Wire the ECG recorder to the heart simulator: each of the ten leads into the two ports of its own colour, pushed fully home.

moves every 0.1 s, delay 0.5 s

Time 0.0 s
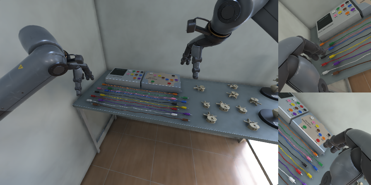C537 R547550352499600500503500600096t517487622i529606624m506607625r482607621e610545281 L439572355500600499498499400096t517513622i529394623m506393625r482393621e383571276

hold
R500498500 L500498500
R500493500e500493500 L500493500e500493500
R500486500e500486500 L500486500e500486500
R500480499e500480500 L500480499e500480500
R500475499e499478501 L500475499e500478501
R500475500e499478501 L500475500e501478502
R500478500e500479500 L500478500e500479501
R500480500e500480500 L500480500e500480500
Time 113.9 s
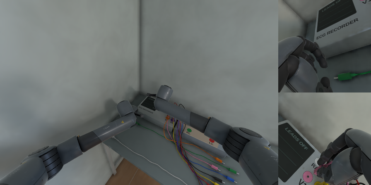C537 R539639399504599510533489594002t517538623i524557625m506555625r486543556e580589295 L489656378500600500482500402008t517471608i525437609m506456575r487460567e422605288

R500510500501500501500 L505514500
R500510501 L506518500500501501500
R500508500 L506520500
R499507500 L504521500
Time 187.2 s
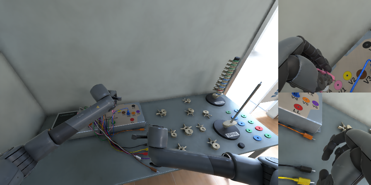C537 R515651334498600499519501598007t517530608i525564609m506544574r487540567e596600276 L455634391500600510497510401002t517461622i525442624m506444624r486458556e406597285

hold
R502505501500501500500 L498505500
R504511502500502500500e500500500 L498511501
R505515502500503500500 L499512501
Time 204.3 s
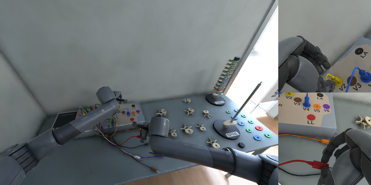C537 R501644338460590483516525595000t516534607i525557609m506544567r487542559e597598278 L466628384506599516497516401022t517472624i525433624m506434624r487460566e404597284

R490485524497494512500 L507492475505502483500
R491486521498496508500 L508493474505502483500
R493490516499498504500 L509494472505502482500
R496495509 L513495467505502483500
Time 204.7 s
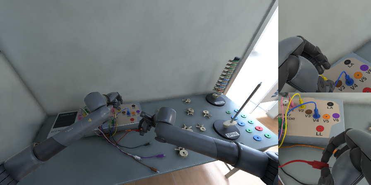C537 R498638345444578472499533594000t517535607i525557609m506545565r487542558e599594279 L470621371534591523500524403022t517472624i525433624m506434625r487460567e396602271

L516497464504502484500
R501500499500501500500 L517501472503501489500e510516470
L515505482502500495500
L510504492
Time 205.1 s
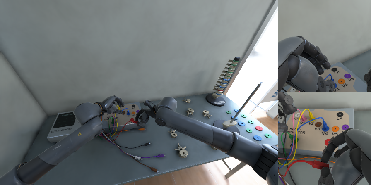C537 R495633353438571467491535593000t516535607i525557609m506545564r486543557e595592284 L474618361554579527504530405022t517472624i525433624m506434625r487460567e394608255

hold
Rt503511495m500500499r500500499
hold
hold
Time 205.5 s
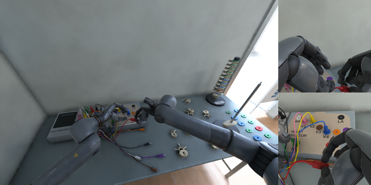C537 R494633354438571467491535593000t516535607i525557609m506545564r486543557e595592285 L481618350567568530508534406022t517472624i525433624m506434625r487460567e398616243

L501507502500502494500
L503514504500503489500
L506518505500504486500t500501500
L509518505500504486500
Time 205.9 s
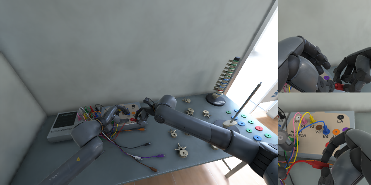C537 R494633353438571467491535593000t516535607i525557609m506545563r486543556e595592284 L482618349567568530508534406022t517472624i525433624m506434625r487460567e399616242

L512518504500502491500
L515516504t500497500i500502500m500503500
L513511503t500495500i500504500m500505500
Rt503510495 L508506502t500495500i500504500m500505500
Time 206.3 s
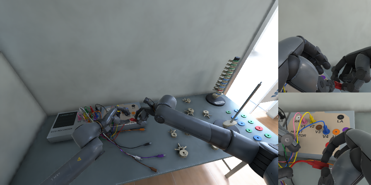C537 R495633353438571467491535593000t516535607i525557609m506545563r486543556e595592284 L484623351578556527509533406023t517473624i525433624m506434625r487460567e401617240

Lt500495500i500505500m500505500
L500501500t500495500i500505500m500505500
Lt500496500i500505500
Lt500496499i500502500m500502499
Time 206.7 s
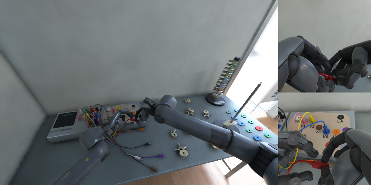C537 R494633353438571467491535593000t516535607i525557609m506545563r486543556e595592284 L490629352581552526510532406017t517470624i525436625m506437625r487460567e406621241

Lt501485495i499507498m500508497r500500498
Lt502475490i499512495m500512494r500500497
Lt503476490i499513495m500512494
Rt503508496i500492495 Lt503479491i499511496m500510495r500500497
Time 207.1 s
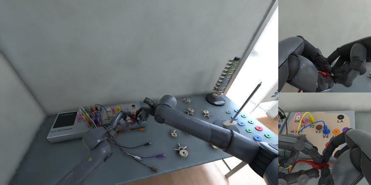C537 R495633353438571467491535593000t516535607i525557609m506545563r486543556e595592284 L490630352581552526510532406008t517465624i525441625m506442625r487460567e407622241

R499499500t501503499i500497499 L499499500t502481493i499510497m500509496r500500497
R498499500t500499500i500501500 L498498500t503478491i499511496m500511495r500500497
Rt500498500i500501500 Lt503474488i499514494m500513493r500500497
Rt500498500i500502500 Lt504473487i499515494m500514493
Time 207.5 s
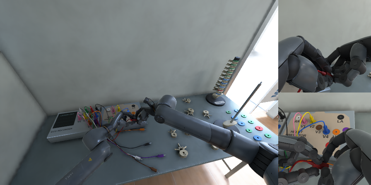C537 R494633353438571467491535593000t516535607i525557609m506545563r486543556e595592284 L490630352581552526510532406003t517462623i524442624m506444624r487460564e407622241

R501499500t500497500i500503500 Lt504472487r500499497
R503498501t500494500i501507500m500500502r500499502
R507497502t500495500m500500506r500499505
R511495504m500498507r500499505 Lr500499499
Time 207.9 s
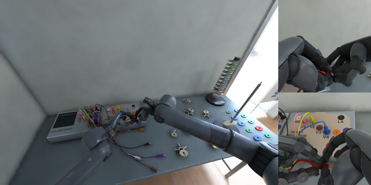C537 R494632354438571467491535593002t516533607i525558609m506545563r486543556e594592285 L490629352581552526510532406002t517462623i524443624m506444624r487460560e407621241

R513494505i500501500m500499507r500499505
R513494505m500500505r500499505
R508497503t501500500m500501504r500499504
Rr500499503
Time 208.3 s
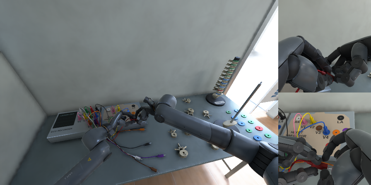C537 R495632354438571467491535593010t516528607i526564609m506545566r487542559e595592284 L490629352581552526510532406002t517461623i524442625m506444624r487459558e407621241

hold
hold
R504503489501501499500t500501500i500498499 L495495503500500503500
R508507477502503497500t501505499i500495498m500500499r500500499 L492491507499499507500
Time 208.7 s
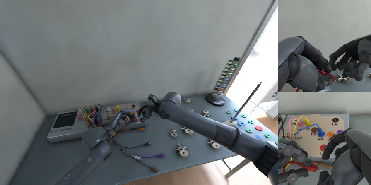C537 R500630356438571467491535593011t517527607i526565609m506544574r487541565e597590284 L490629352581552526510532406002t517461623i524442625m506444624r487458557e407621241

R510511467503506493500t500501500i500498499m500500501r500500501 L494490510498499511500
R510511463505509489500t501505498i500495498m500500498r500500498 L497493512497498515500
R509510466506511487500t499499501i500502501m500500501r500500501e511505483 L499495513496498516500t504471486i499516493m500515492r500499499
R508509471507511487500 L500496512496498516500t504469485m500516492
R506508474507511487500r500500501 L501497512497498517500t504469484i499517493
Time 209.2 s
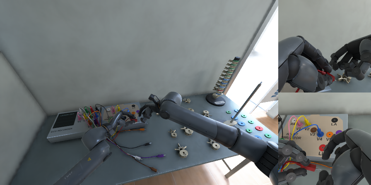C538 R502631351439573470494534594008t518529607i525563608m506544574r487540566e600591280 L488628354579556526509532406002t517461623i524442625m506444624r487458557e405620243

R505508475506511487500t500499500 L502498511497498517500
R505508477506511487500 L501499510497498516500m500516491
R505508477506512486500 L502501510497498516500
R505508477507512486500 L502501510497498516500e506488529
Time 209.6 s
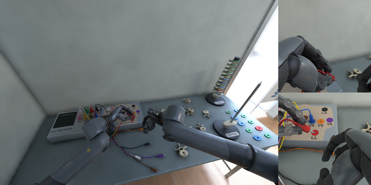C537 R506635339448584483511526596006t518531607i525562608m506544574r487540566e605594272 L486626358566571525505529404002t517461623i524442624m506444624r486457556e403616254

R505509477507511487500 L503501510496498516500
R505510477506511487500e484513504 L502502510496497516500
R506511475506511486500e481514504 L503504510497498517500
R506513473506511486500e480516501 L504506511497498517500
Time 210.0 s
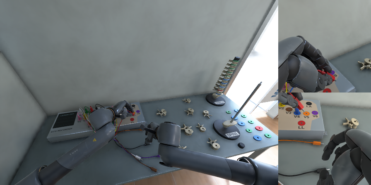C537 R509639329463593500531513594008t517529607i525564609m506544575r487540567e602599270 L486626363545586523501525403002t517461623i524442625m506444624r486457556e405613266

R507515470506511487500 L503508511497498516500
R508519468505509490500e484528474 L503513511497498513500
R510522466503506492500e489536449 L502519512498499511500
R509523470502504495500e494529447 L502522509499499507500
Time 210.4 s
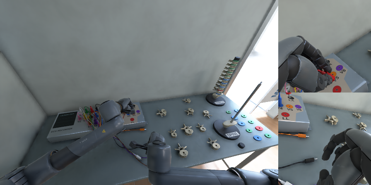C537 R512643320483597514548496588008t517529607i526564609m506544575r487540567e596605271 L486627367523595519499520402002t517461623i524442625m506444624r486457556e409608277

R506521480e499515461 L502521505499500503500
R503515490e501506478 L500516502
R501507496e501502491 L499508501500500500500
Re500501498
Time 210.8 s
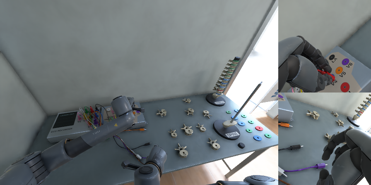C538 R516650307502597523558480579008t517529607i526564609m506544575r487540567e589617260 L487632372501599515498515401002t517461623i524442625m506444624r486457556e417605285

hold
hold
hold
hold
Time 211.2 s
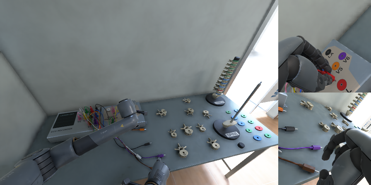C537 R519657299506597525560477577008t517529607i526564609m506544575r487540567e589621249 L487640374496599514497514401002t517461623i524442625m506444624r486457556e418606286

R501504505495500501500e498502494 L500505501
R502509509491501502500e496505488 L499511502
R503512510486501503500 L499512502
R503514510484501504500 L500510501
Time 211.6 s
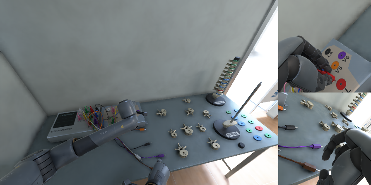C537 R519657299506597525560477577008t517529607i526564609m506544575r487540567e589621249 L487640374496599514497514401002t517461623i524442625m506444624r486457556e418606286

R503517509488501503500 L501507500
R503520507494501502500 L500506500
R502517504 L500505500
R500512502499500500500t500503500i500497500 L500507499
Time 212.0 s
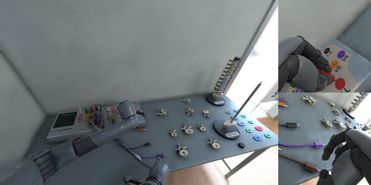C537 R519661302503599512561488579008t517529607i526564609m506544575r487540567e587622246 L486644375496599514497514401002t517461623i524442625m506444624r486457556e419607285

R500506501t500505500i500495500 L499509500
L499509501
Ri500496500 L499510500
Rt501499499i500498499 L499512500
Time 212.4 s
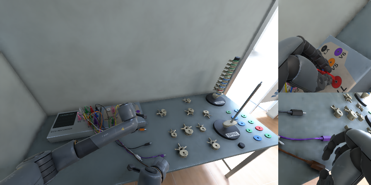C537 R520668304500600500562500579008t517529607i526564609m506544575r487540567e586623245 L487646375496599514497514401001t517461623i524442625m506444624r486457556e419607285

Rt501504498i500494497m500500497r500500497 L499514501
Rt501509496i499491495 L498517501
R500501501t501510496i499491495m500500497r500500497 L498519501
Rt502511495i499490495m500500497r500500497 L498519501
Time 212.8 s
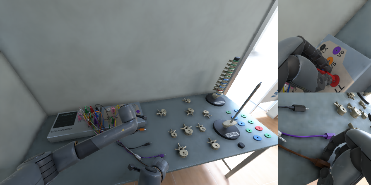C537 R520669305500600500562500579002t517533607i525560609m506544575r487540567e586623246 L487648375496599515497515401001t517461622i524442625m506444624r486457556e419608285

Rm500500497r500500497 L498520501
Rt503511495i499491496m500500497r500500497
Rm500500497r500500497
Rm500500497
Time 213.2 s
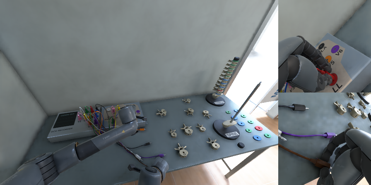C537 R520670305500600500562500579001t516534607i525558607m506544572r487540564e586623247 L487650376496599516497516401001t517461622i524442625m506444624r486457556e420609285

Rt503511495m500500497r500501498
hold
R500502504m500500497r500501498
R500502506
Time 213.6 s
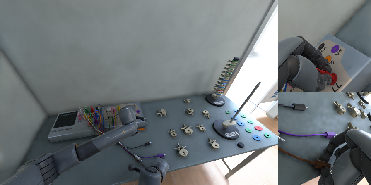C537 R520670305500600500562500579000t516534607i525557607m506544569r487540560e586623247 L487650376496599516497516401001t517460622i524442625m506444624r486457556e420609285

hold
Rm500501499r500502499
hold
hold
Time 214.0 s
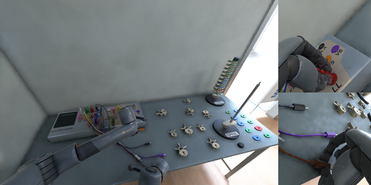C537 R520670306500600500562500579000t516534607i525557608m506544565r487541558e586623247 L487650376496599516497516401001t517460622i524442625m506444624r486457556e420609285

R501494495 L498509502t502481492i499511496m500510495
R502484487 L498501502t500497499i500502499m500502499
R499470488500498502500e506497497 L499499502t500501500i500499500m500499500
R494459494499496505500e504496505 L499499501t500501500i500498500
R488459510498493508500 L499498501t500501500i500498500m500498500
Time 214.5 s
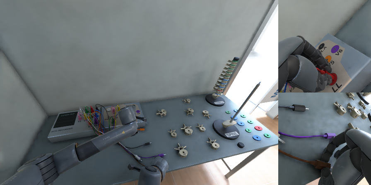C537 R520670306500600500562500579001t516534607i525557608m506545563r486543556e586623247 L487650376496599516497516401001t517460622i524442625m506444624r486457556e420609285

R485467525498491512500 L499496501t500501500i500498500m500497500
R485476532498489514500 L499486500t500507500i501493500m500492500r500501503e496494504
R487482531498488515500 L499475497500500499500t500509500i501493499m500492500r500502506e493492504
R488485530498488515500 L497465491501501496500i500495499r500503506e487493499
